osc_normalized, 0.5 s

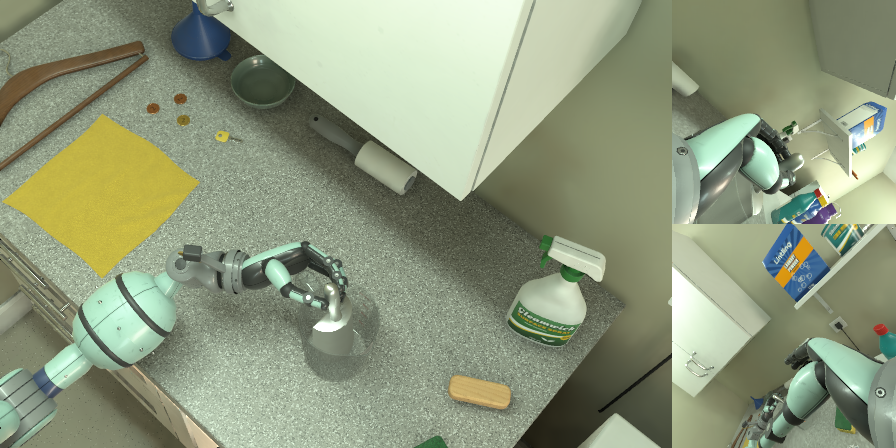R 347 -243 412, 15 97 -16, 99 -15 4, 96, tips 15 -12 123, 21 106 124, 4 106 125, -13 107 122. L 602 101 199, -5 -99 15, -100 5 -4, 16, tips 15 -32 124, 21 -63 125, 5 -62 125, -12 -60 121. Camera 203 -216 1313, 38 30 -87, 67 -74 4

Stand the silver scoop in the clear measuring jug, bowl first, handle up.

[0.000, 0.000, 0.000, 0.000, 0.000, 0.000, -1.00, 0.000, 0.000, 0.000, 0.000, 0.000, 0.000, 0.000, 0.000, 0.000, 0.000, 0.000, 0.000, 0.000, 0.000, 0.000, 0.000, 0.000, 0.000, 0.59, -0.001, 0.140, 0.039, 0.006, -0.088, 0.026, -0.001, -0.052, 0.014, -0.001, -0.025, 0.007]
